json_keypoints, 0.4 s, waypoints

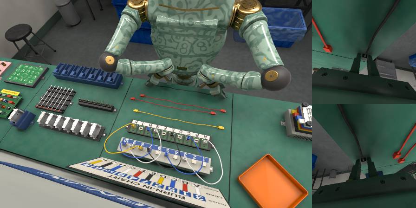R 229 -196 17, 1 -58 -82, 100 2 0, 20. L 230 257 16, -3 59 -81, -100 -5 0, 20. Base. Camera 812 88 818, -47 -21 -86, -26 96 -9
{"right": {"points": [228.2, -126.5, 114.5, 209.5, -196.2, 16.6, 249.0, -195.4, 16.5]}, "left": {"points": [233.3, 186.7, 113.5, 210.0, 256.0, 16.3, 249.5, 258.2, 16.5]}, "base": [0.0, 0.0, 0.000]}

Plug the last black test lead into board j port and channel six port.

{"right": {"points": [228.1, -126.7, 114.7, 219.3, -196.0, 16.7, 239.3, -195.6, 16.6]}, "left": {"points": [233.6, 187.1, 114.1, 219.9, 256.4, 16.6, 239.9, 257.5, 16.6]}, "base": [0.3, 0.0, 0.000]}
